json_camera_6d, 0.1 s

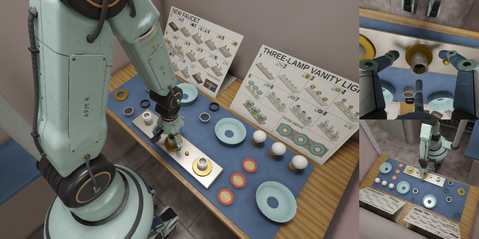R -28 70 751, 4 57 82, -44 -73 52, 92, tips 0 -54 146, 47 27 147, -47 27 147. Base. Camera 743, -4 -57 -82
{"arm": {"position": [-0.028, 0.070, 0.751], "rotation": [-0.895, 0.387, -0.222, -0.445, -0.727, 0.524], "gripper": 0.092, "thumb": [0.000, -0.054, 0.146], "index": [0.047, 0.027, 0.147], "middle": [-0.047, 0.027, 0.147]}, "base": [0.000, 0.000, 0.000]}

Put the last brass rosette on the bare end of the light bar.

{"arm": {"position": [-0.045, 0.036, 0.730], "rotation": [-0.895, 0.387, -0.223, -0.445, -0.727, 0.524], "gripper": 0.095, "thumb": [0.000, -0.056, 0.146], "index": [0.048, 0.027, 0.147], "middle": [-0.047, 0.027, 0.146]}, "base": [0.000, 0.000, 0.000]}
